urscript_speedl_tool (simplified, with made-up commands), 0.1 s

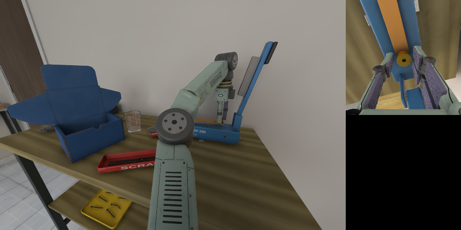R 231 205 519, 8 100 5, 55 -9 83, 34. Base. Camera 1386, 0 35 94, 100 0 0

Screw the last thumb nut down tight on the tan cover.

speedl(in_tool([-0.004, -0.003, 0.002, 0.02, -0.02, -1.99]), a=5)
rq_move(183)
set_base([0.000, 0.000, 0.00])
